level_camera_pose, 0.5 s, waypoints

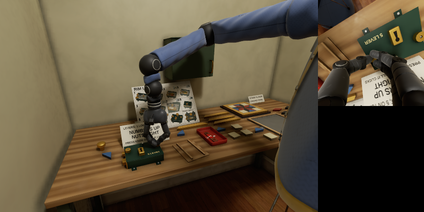R -31 416 658, 0 100 1, -97 0 23, 0, tips 0 -8 171, 15 6 174, -15 17 177. Base. Camera 484, -2 34 94, 100 5 0
R492604414500600501403500523000t500500500i500500500m500500500 B500500500

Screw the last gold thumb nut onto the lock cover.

R493605415500600501403500525000t500497500i500506500m500494497 B500499500
